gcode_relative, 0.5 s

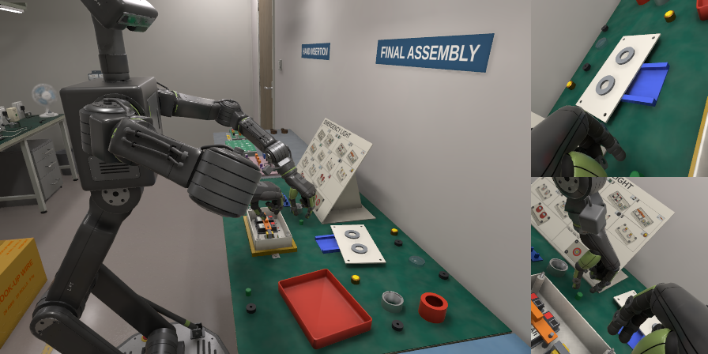R 393 -88 126, 22 20 -95, 89 35 28, 22, tips 15 28 124, 24 66 125, 6 65 125, -10 40 66, -22 39 60. L 531 35 44, -1 0 -100, -76 65 0, 14, tips 15 -26 125, 15 -67 126, 6 -43 74, -10 -40 66, -22 -39 59. Base. Camera 234 -902 564, 17 91 -37, 98 -19 -1

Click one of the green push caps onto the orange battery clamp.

T1 G91 G1 X0.1 Y0.3 Z0.0 A0.0 B0.0 C0.0 S22.2
T2 G91 G1 X-0.3 Y1.2 Z-11.6 A0.0 B0.0 C0.0 S13.6
